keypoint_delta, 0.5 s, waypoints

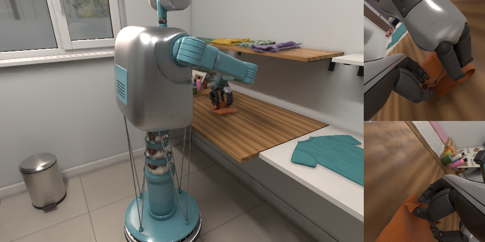R 205 498 1360, 16 99 -3, -40 9 91, 16, tips 15 31 124, 21 62 125, 4 63 125. L 271 512 1399, -1 100 3, -50 -3 87, 27, tips 15 -26 124, 21 -68 126, 4 -68 126. Base. Camera 1328, -1 41 91, 100 2 0

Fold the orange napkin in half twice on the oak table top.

R503476492496502510492498518t500500500i500500500m500500500 L494501511495497508490502516t500500500i500500500m500500500 B500500500
